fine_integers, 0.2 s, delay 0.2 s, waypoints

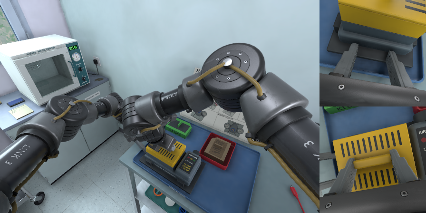R 551 11 967, 43 -25 -87, -51 -86 0, 57. L 600 88 889, -39 -67 -64, -86 51 0, 49. Base. Camera 135 5 1479, 79 6 -61, 7 -100 0
55134,1127,96740,28064,-7719,7455,5679,60045,8781,88878,11527,-20138,5447,4901,0,0,0

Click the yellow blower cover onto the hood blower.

55343,1160,96916,28035,-7710,7523,7677,59992,8881,88119,11613,-20276,5372,4901,0,1,-8
